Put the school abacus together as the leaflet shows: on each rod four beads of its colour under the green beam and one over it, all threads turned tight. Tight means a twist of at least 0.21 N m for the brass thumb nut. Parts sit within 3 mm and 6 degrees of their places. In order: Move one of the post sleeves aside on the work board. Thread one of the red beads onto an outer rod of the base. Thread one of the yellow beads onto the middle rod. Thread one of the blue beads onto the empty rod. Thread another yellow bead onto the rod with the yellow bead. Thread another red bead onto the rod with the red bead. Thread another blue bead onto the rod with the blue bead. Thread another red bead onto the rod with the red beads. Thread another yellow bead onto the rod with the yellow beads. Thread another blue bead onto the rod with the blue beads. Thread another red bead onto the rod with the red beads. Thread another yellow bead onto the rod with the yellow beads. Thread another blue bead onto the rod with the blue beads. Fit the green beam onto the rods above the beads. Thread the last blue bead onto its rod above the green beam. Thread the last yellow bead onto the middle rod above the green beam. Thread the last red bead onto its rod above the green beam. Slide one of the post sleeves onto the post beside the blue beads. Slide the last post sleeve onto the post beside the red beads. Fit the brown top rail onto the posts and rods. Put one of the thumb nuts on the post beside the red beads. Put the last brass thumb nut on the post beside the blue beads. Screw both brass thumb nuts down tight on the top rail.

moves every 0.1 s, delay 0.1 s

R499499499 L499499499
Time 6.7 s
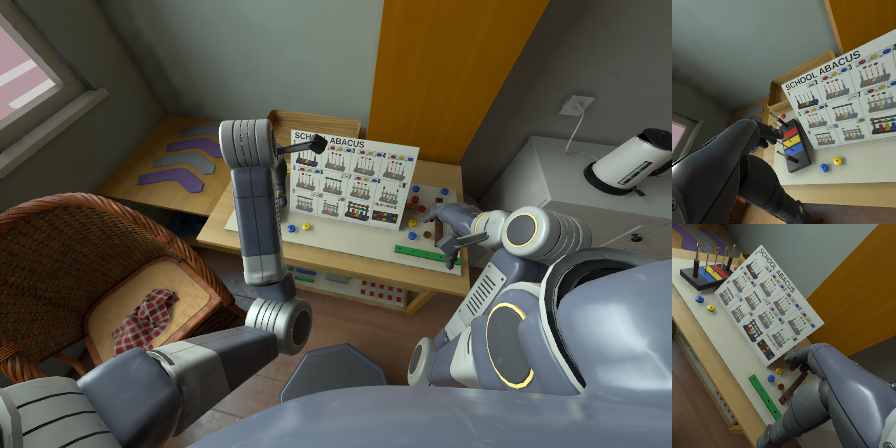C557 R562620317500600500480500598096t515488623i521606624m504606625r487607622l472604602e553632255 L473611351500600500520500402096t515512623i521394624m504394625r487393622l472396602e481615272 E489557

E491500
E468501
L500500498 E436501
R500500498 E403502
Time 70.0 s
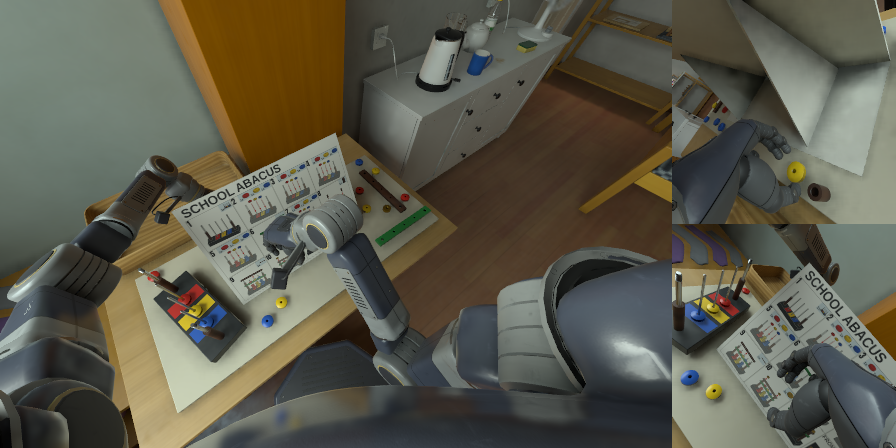C557 R481628313500600500417500556041t515519624i524575626m506575626r490540566l478539560e539630259 L427661352500600500400500502041t515481624i524425625m506425626r490460566l479461559e405591282 E489557

R546510530500511500500e509502496
R545510531501511500500
R543511531501511500500
R543512532500512499500
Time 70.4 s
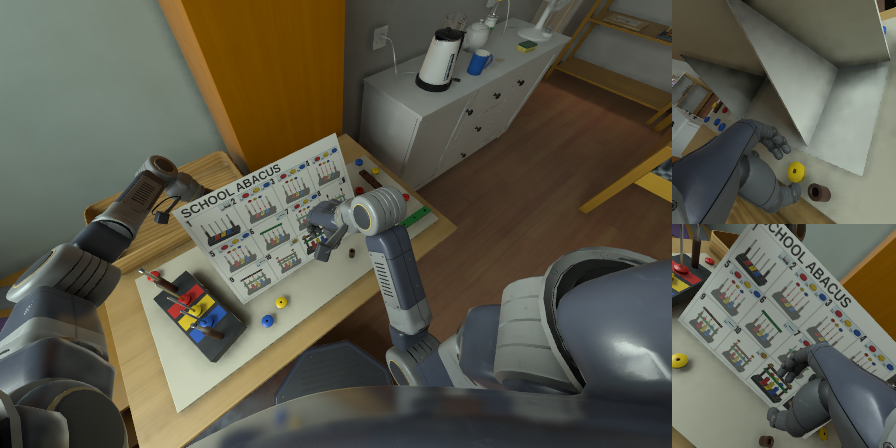C557 R501632326499600500427500569041t515519624i524575626m506575626r490540566l478539560e544631258 L427661352500600500400500502041t515481624i524425625m506425626r490460566l479461559e405591282 E489557

R542513533500511499500
R541513533500511500500
R539514534501511500500
R539514535501511500500
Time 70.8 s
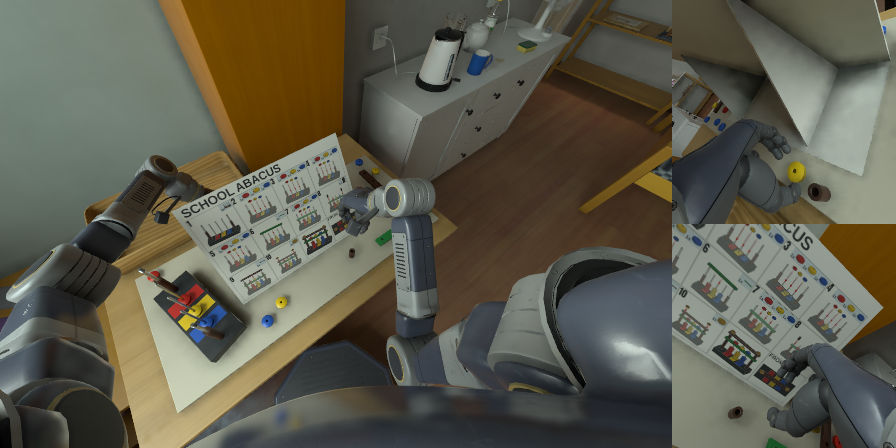C557 R519638341500600499440500580041t515519624i524575626m506575626r490540566l478539560e543631260 L427660352500600500400500502041t515481624i524425625m506425626r490460566l479461559e405591282 E489557

R539515535500511500500
R538515535501511499500
R539515536501511499500e487492527
R539515536501511500500e488490530
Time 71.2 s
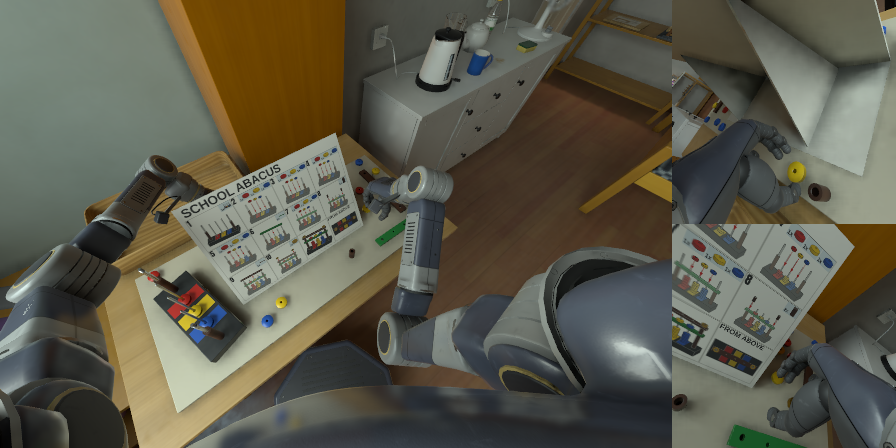C557 R536645357500600500455500589041t515519624i524575626m506575626r490540566l478539560e539629269 L427660352500600500400500502041t515481624i524425625m506425626r490460566l479461559e405591282 E489557

R538515535501511500500e492489532
R538515535500511499500e497488533
R538515535500511499500e501486534
R537515534501510499500
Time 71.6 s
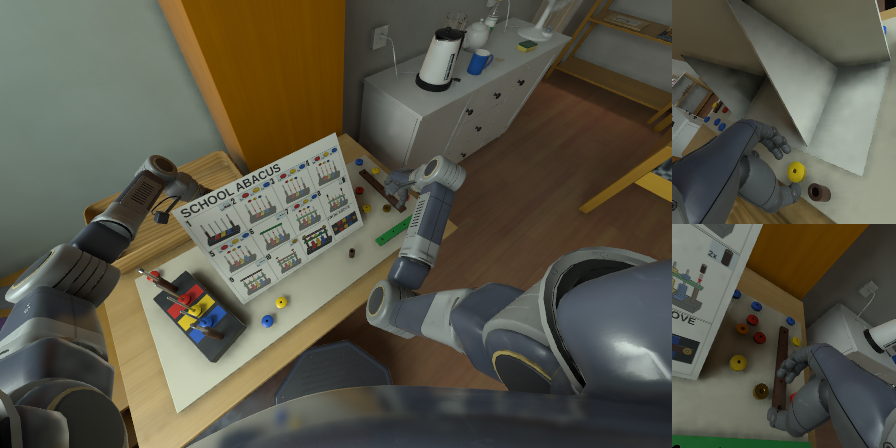C557 R551651371499600500468500595041t515519624i524575626m506575626r490540566l478539560e535624283 L427660352500600500400500502041t515481624i524425625m506425626r490460566l479461559e404591282 E489557

R527517525501508499500
R516517515501505500500
R507510506
R502503501
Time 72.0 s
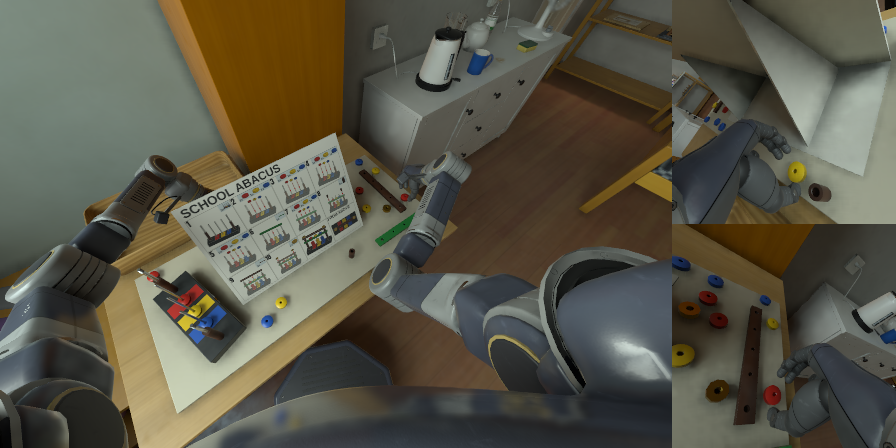C558 R564658384500600499481501598041t515519624i524575626m506575626r490540566l478539560e537620293 L427660352500600500400500502041t515481624i524425625m506425626r490460566l479461559e404591282 E489557

hold
hold
hold
hold
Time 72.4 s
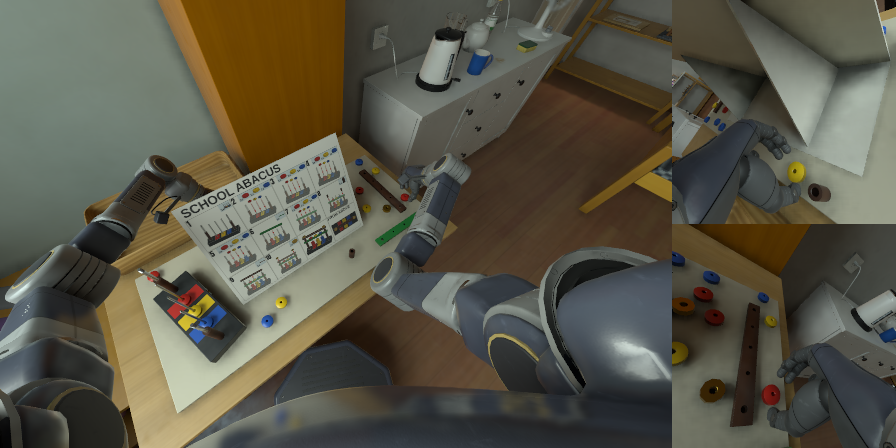C557 R566660385500600500482500598041t515519624i524575626m506575626r490540566l478539560e538620293 L427660352500600500400500502041t515481624i524425625m506425626r490460566l479461559e404591282 E489557

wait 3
L501507498t500492500i500508500m500509499
L500514498t500488500i500512500m500512499
L500513498t500495500i500506500m500505500
L501508499t500495499i500502499m500502499r500500499
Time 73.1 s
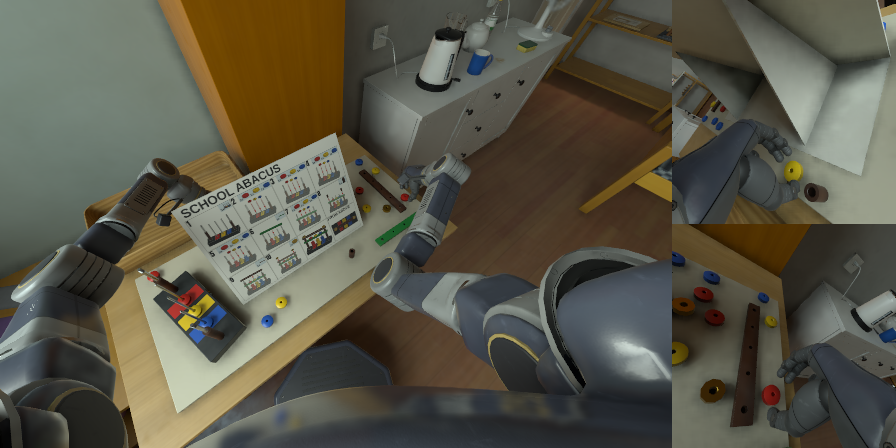C557 R566660385500600500482500598041t515519624i524575626m506575626r490540566l478539560e538620293 L427663351500600500400500502028t515475624i524432626m506433625r490460566l479461559e406592283 E489557

L501505499t500494498i499502499m500502499r500500497l500500498
Lt501492498m500504499
Lt501492498i499504499m500505499r500500497l500500497
Lt501492498r500500497
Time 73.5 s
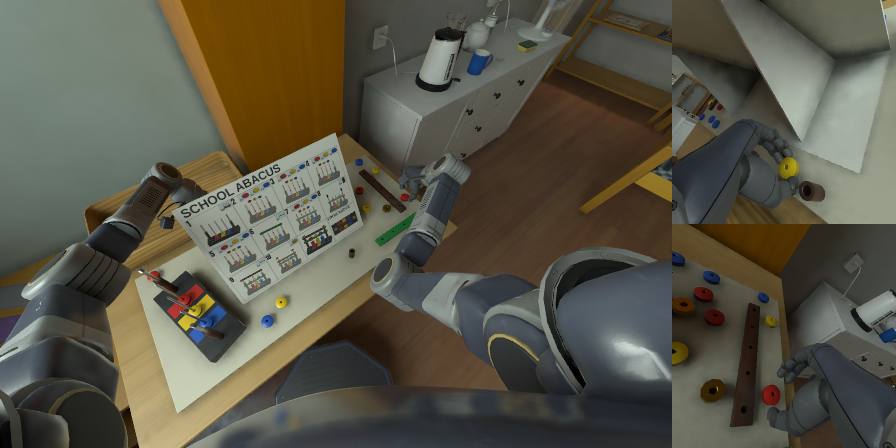C557 R566660385500600500482500598041t515519624i524575626m506575626r490540566l478539560e538620293 L427666352500600500400500502024t515472624i523434625m506434625r490460564l479461558e407593283 E489557

Lt500490498i500505499m500505498r500500497l501499498
Lt500489498m500506498r500500497l501499498
hold
L500497498t501486497i499506499m499507498r500499498l500500498
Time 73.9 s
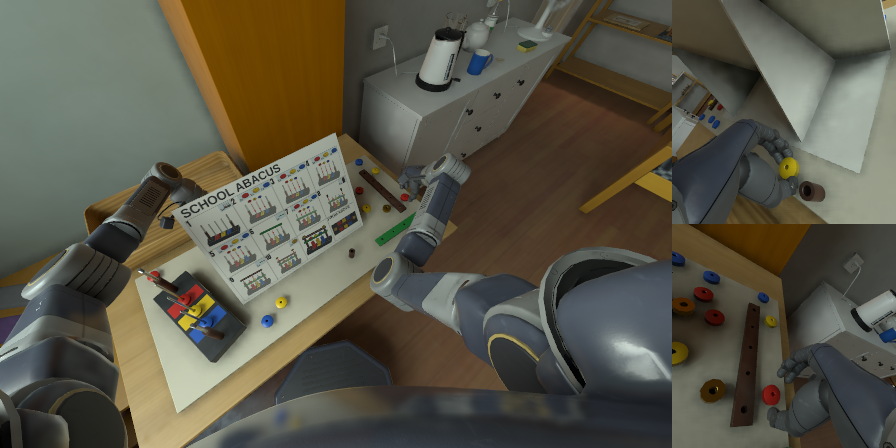C557 R566660385500600500482500598041t515519624i524575626m506575626r490540566l478539560e538620293 L427666352500600500400500502023t515472624i524434625m507434625r490460560l479460555e407593283 E489557

L500486498e494493499
L498473497t501485496i499508498m500509497r500499498l500499498e487489496
L493465493e483489491
L486464488r500499498l500499498e481489487
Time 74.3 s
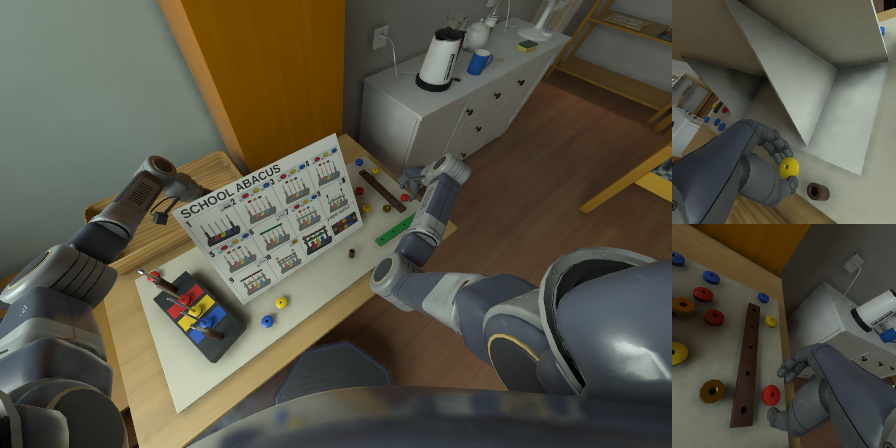C558 R566660385500600500482500598041t515519624i524575626m506575626r490540566l478539560e538620293 L426660351500600500400500502022t515471624i524434625m506434625r490459558l479460553e404591281 E489557

R499499499 L477463482e479488483
L471462478e478487480
L468462476r499499499e479486480
L468462475e481485480
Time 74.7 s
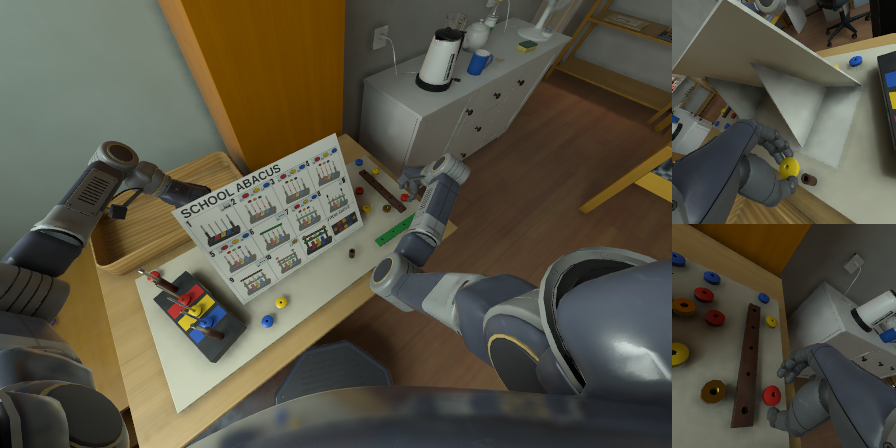C557 R565660385500600500482500598041t515519624i524575626m506575626r490540566l478539560e538620293 L415642343500600501400500502022t515471624i524435625m507435625r490458557l478459551e394586273 E489557

L470463474e483485480
L472463472
L477464467
L484467461
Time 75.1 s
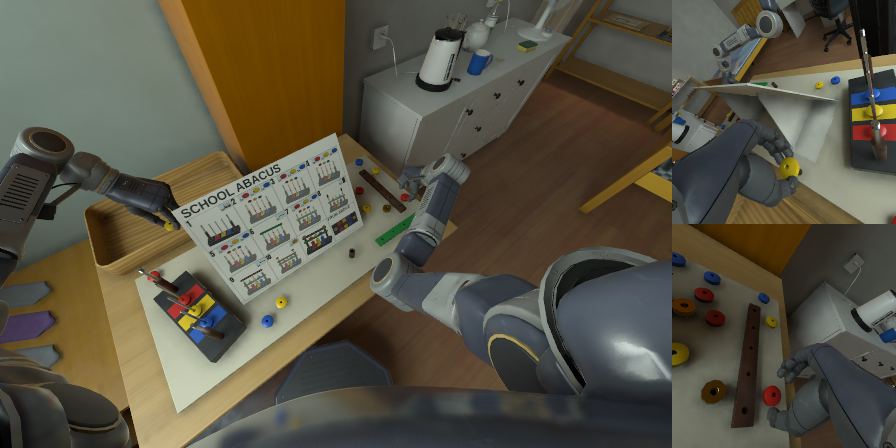C557 R565660385500600500482500598041t515519624i524575626m506575626r490540566l478539560e538620293 L402626332500600501400500501022t515471624i524435625m507435625r490457556l478459551e386579262 E489557

L495475455499499500500e488496461
L506482451499498500500e492502455
L519492451499498499500e498511454
L528500453500498499500e503516456
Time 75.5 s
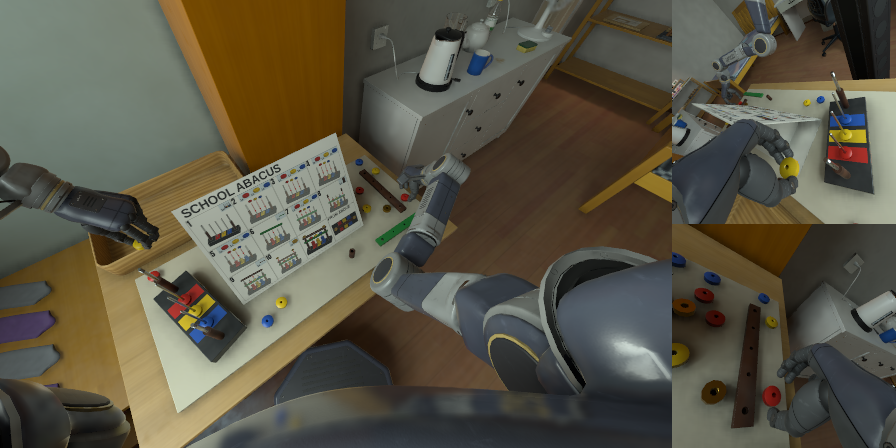C557 R565660385500600500482500598041t515519624i524575626m506575626r490540566l478539560e538620293 L401616312499600500400499500022t515471624i524435625m507435625r490457556l478459551e381578244 E489557

L533504455500497500500e507518458
L533506458e510517461
L527509465499498499500e511515469
L520511475
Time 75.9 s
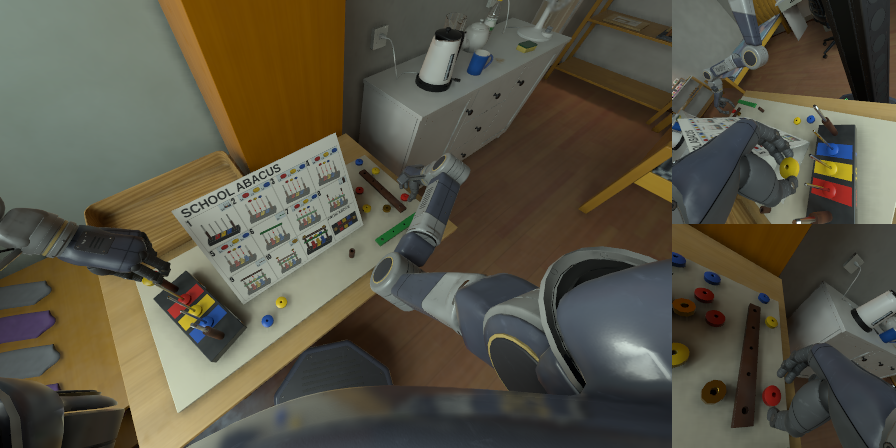C557 R565660385500600500482500598041t515519624i524575626m506575626r490540566l478539560e538620293 L414618293499600501400499496022t515471624i524435625m507435625r490457556l478459551e383585224 E489557

L511507487
L504502496
hold
hold
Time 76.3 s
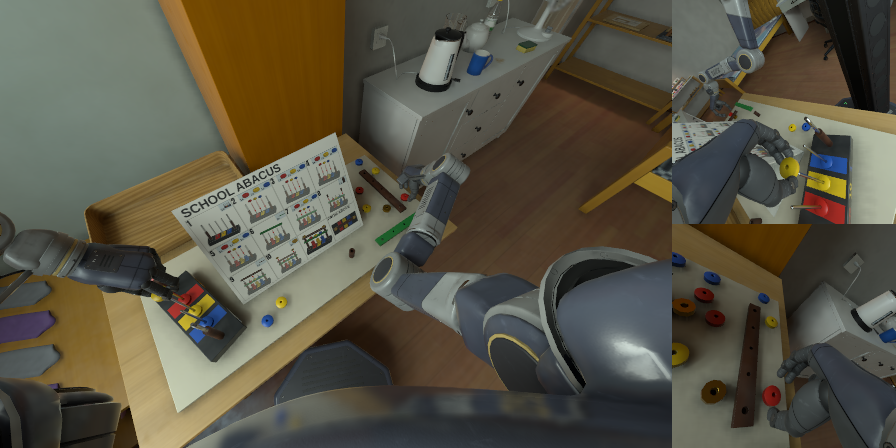C557 R565660385500600500482500598041t515519624i524575626m506575626r490540566l478539560e538620293 L418621288500600500400500495022t515471624i524435625m507435625r490457556l478459551e386589218 E489557

L500508500
L500516500
L501516500t502485496i498508498
L501513499
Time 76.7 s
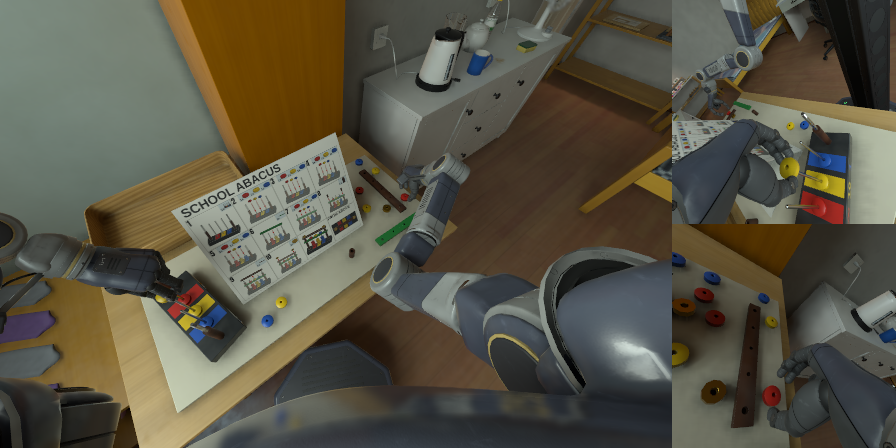C557 R565660385500600500482500598041t515519624i524575626m506575626r490540566l478539560e538620293 L417624289500600500400500495022t515471624i524435625m507435625r490457556l478459551e387591218 E489557

L501518499
L501527499e506509497
L501533499e507510497
L501536499e509512498
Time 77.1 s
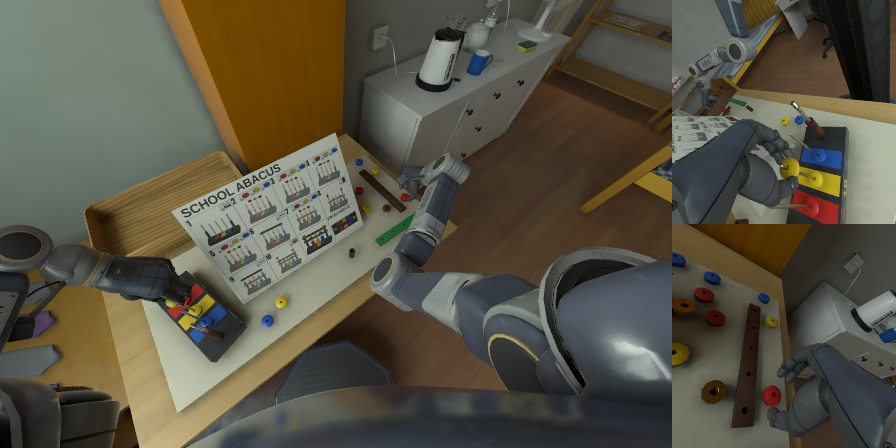C557 R565660385500600500482500598041t515519624i524575626m506575626r490540566l478539560e538620293 L417633289500600500400500495022t515472624i524435625m507435625r490457556l478459551e389594217 E489557

L501534499e509512499
L501527499
L501515499
hold
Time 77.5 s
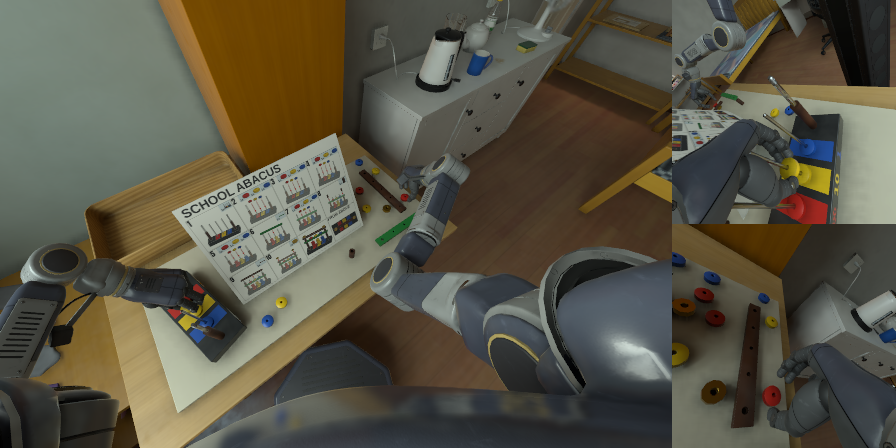C557 R565661385500600500482500598041t515519624i524575626m506575626r490540566l478539560e538620293 L417649288500600500400500495022t515472624i524435625m507435625r490457556l478459551e393600216 E489557

hold
hold
hold
R501507499t500504500i500495500m500495500 Lt501488497i499505499m499506498
R500514499t500512500i500488500m500487500 Lt500496499i500502499m500502499
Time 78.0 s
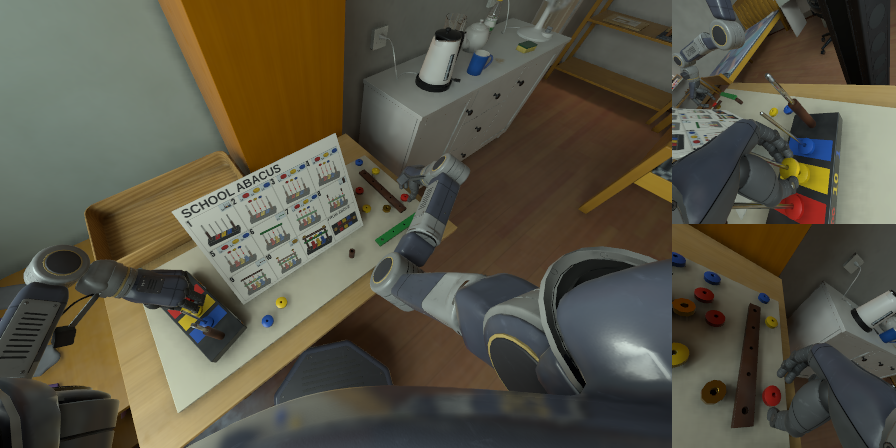C557 R565661385500600500482500598041t515519624i524575626m506575626r490540566l478539560e538620293 L417649288500600500400500495022t515472624i524435625m507435625r490457556l478459551e394600215 E489557

R500514499t500512500i500488500 L501498500t500501500i500499500m500499500
R500509500t501503499i500498499m500498499r500500499 L501496500t500502500i500498500m501498500
R501505499t501506498i499498499m500498498r500500498l501501498 L501485499t500503500i500497500m500497500
Rt501508498r500500497 L501471499t500504500i500496500m500496500
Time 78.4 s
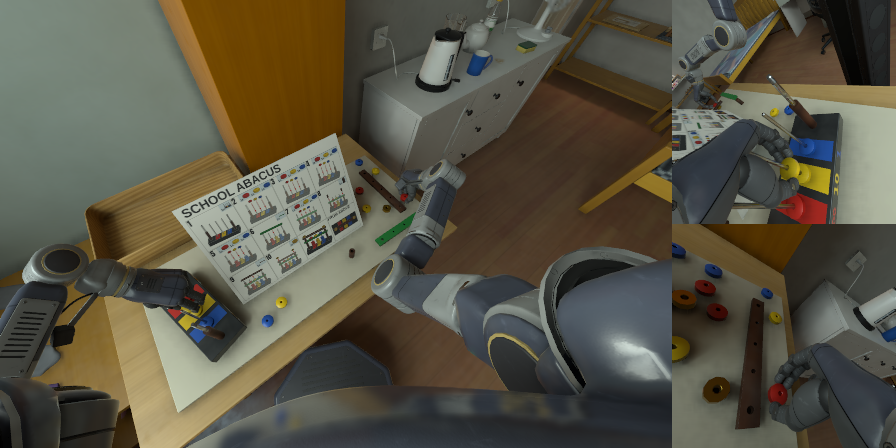C557 R565665386500600500482500598023t515526625i524565626m506565626r490540566l478539560e538621293 L417649289500600500400500495026t515474625i524433625m507433625r490457556l478459551e393600216 E489557

Rt501509498i499496499m500496499r500500497l501500497 L501459500t500510500i500490500m500490500r500500503l500500503
Rt501510498r500500497l500500498 L500452500t500508500r500501504l500501503e486481505
Rt501511498i500496499m499496499r500500497l500500498 L498450500r500502507l501502506e484477506
Rt501512498i500495499m499495499r500500497l500501498 L495452501500498500500l500501504e486478506
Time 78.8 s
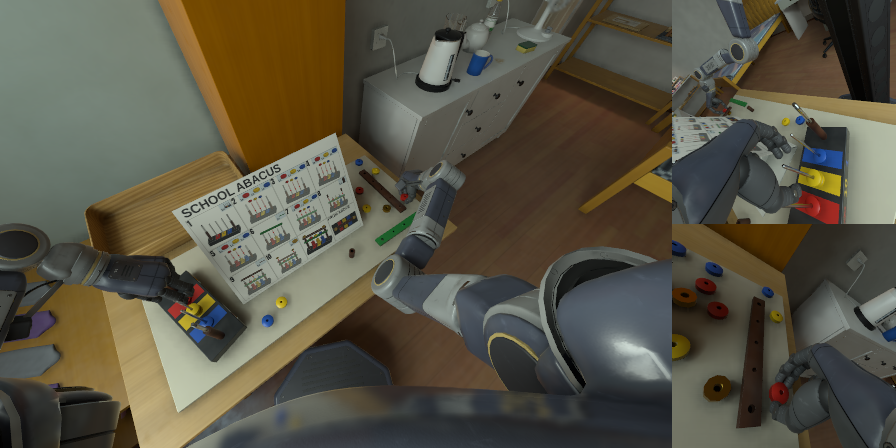C557 R565666386500600500482500598023t515527624i523565625m507565625r490540562l479539556e538621292 L417629289500600500400500495044t515483625i524424625m507423625r490458559l478459554e389594217 E489557

Rt501513497m500495498r500500497l501501498 L488462502500492500500r500499503e491482501
R500499499 L481472503500486500500r500500502l500500502
R500488499t501515496i499494498m500494498r500501497l500501498 L475476504500483500500r500500502
R498475497i499492498m500493498l500500498 L471476505500482500500
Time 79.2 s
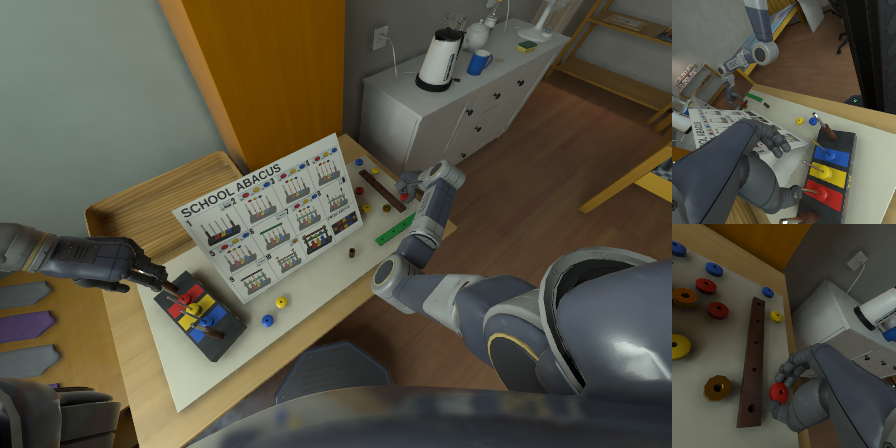C557 R565665385500600500482500598022t515528624i524565625m506565625r490540559l479540554e538621292 L410614290500600500402500481046t515484624i524423625m507423625r490459564l478460558e385586217 E489557

R490471489 L471476505500483500500l501500501
R481474480r500501498l500501498 L471476504500483500500r500501501e495483497
R473480470e489510472 L471476504500482500500
R467485464500500500500 L472477505500482500500l500501501
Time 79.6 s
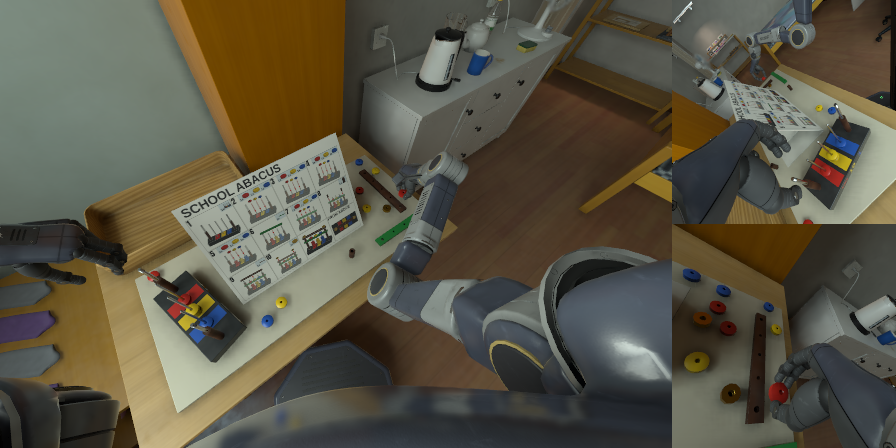C557 R559654379500600501482500598022t515528624i524565625m507565625r490542557l478541551e536622289 L397603292500600500410500456046t515484624i524423625m507423625r490460566l479460559e384580214 E489557

R464488462 L472477505500483500500
R464488462 L472476505500483501500
R464488462 L473476505500483501500
R464488462 L474477505500484501500e496483501
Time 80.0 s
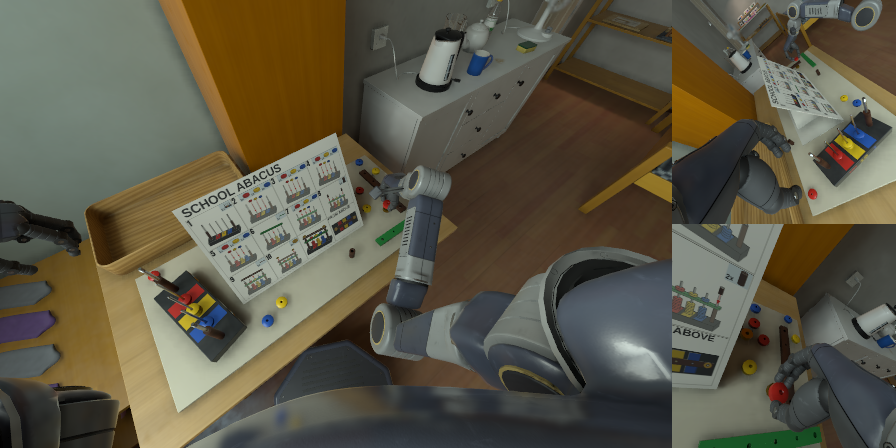C557 R543648363501600501482499598022t515528624i524565625m507565625r490542556l478542551e536628271 L384593295500600500425500433046t515484624i524423625m507423625r490460566l478461560e382574214 E489557

R464488462 L479482504500487500500e497485500
R464488462 L486487502501490500500
R464488462499499500500 L493493501
R464488461 L499497500500499501500
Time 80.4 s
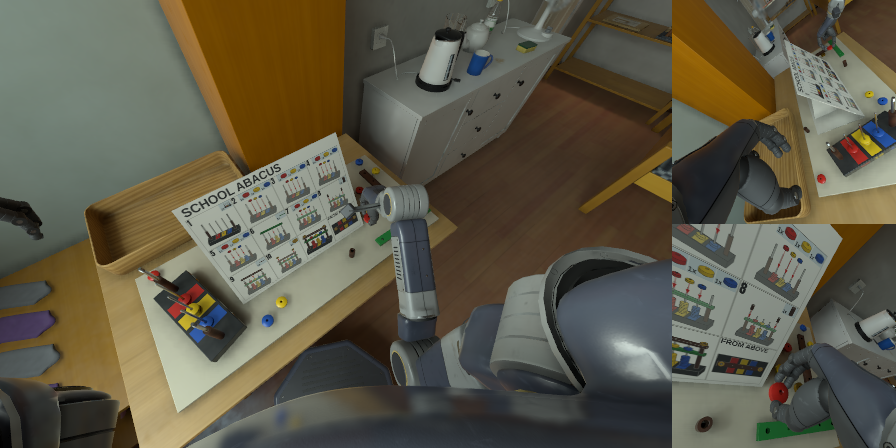C557 R527642347501600501481499598022t515528624i524565625m507565625r490542556l478542551e545632258 L376586297501600500439501421046t515484624i524423625m507423625r490460566l478461560e381568214 E489557

R464488462
R464488462
R464488462
R463487463
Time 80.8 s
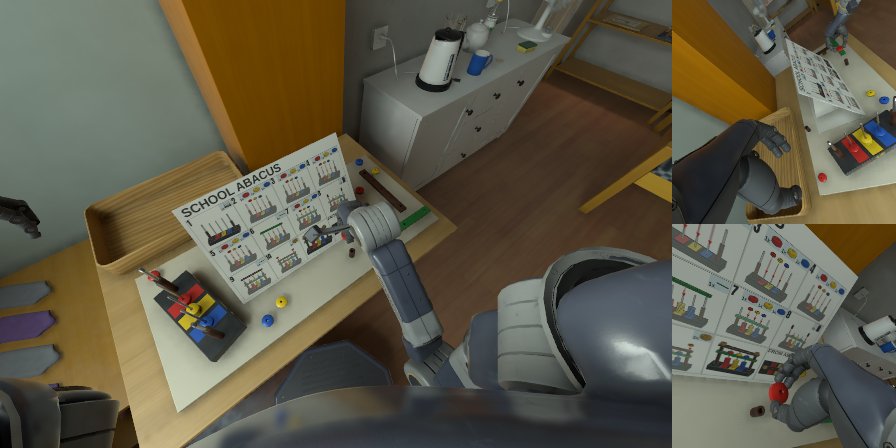C557 R513638332501600501481500598022t515528624i524565625m507565625r490542556l478542551e552632254 L376586297500600500439500421046t515484624i524423625m507423625r490460566l478461560e381568214 E489557

R461487465
R459488468
R457489471
R455489473500499500500e466494498 L501499499
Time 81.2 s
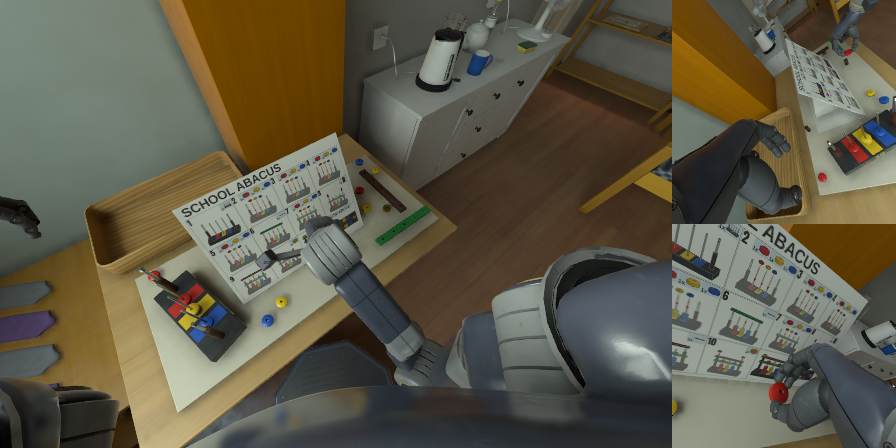C557 R493632316501600500481500598022t515528624i524565625m507565625r490542556l478542551e547632255 L376586297500600500438500421046t515484624i524423625m507423625r490460566l478461560e381568214 E489557

R454490476e463491496
R452490479499499501500e462489496
R451490483t502515496i498493498r500501500
R450491486
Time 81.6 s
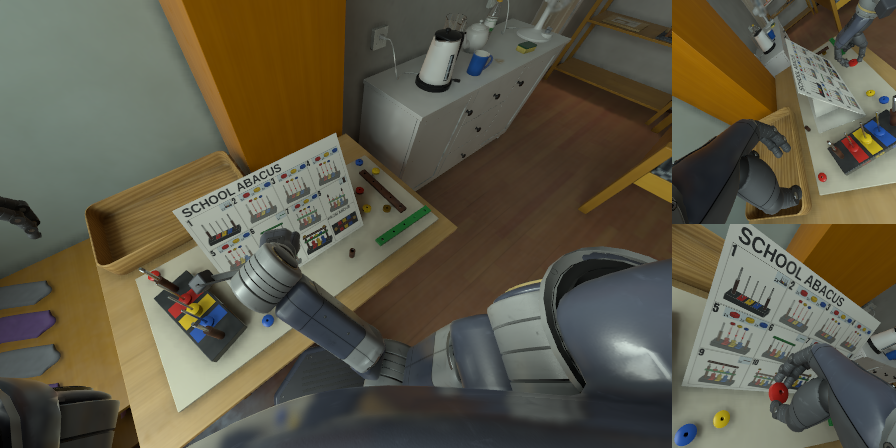C557 R472628306500600500480500598022t515528624i524565625m507565625r490542556l478542551e532629254 L376586297500600500438500421046t515484624i524423625m507423625r490460566l478461560e381568214 E489557

R449492489500499500500
R449492491
R449492492
R449492492
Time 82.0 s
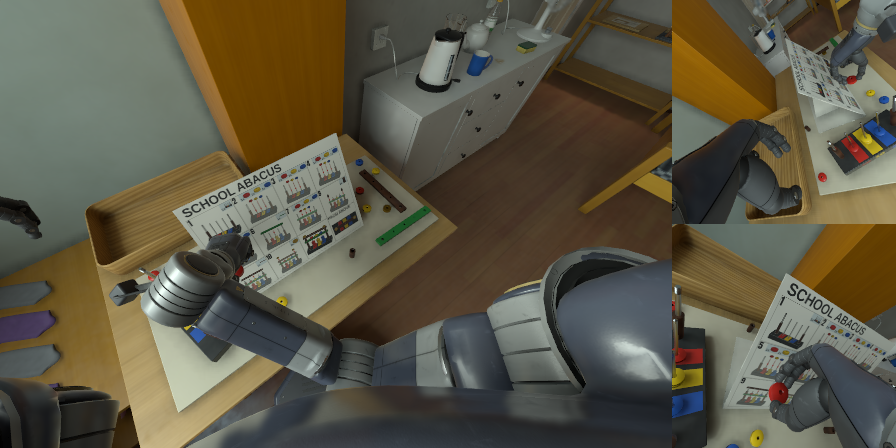C557 R449624301501600500479500598022t515528624i524565625m507565625r490543556l478542551e515621254 L376586297500600500438500421046t515484624i524423625m507423625r490460566l478461560e381568214 E489557

R449492492500499501500
R448492492
R448492492e467464499
R450493493
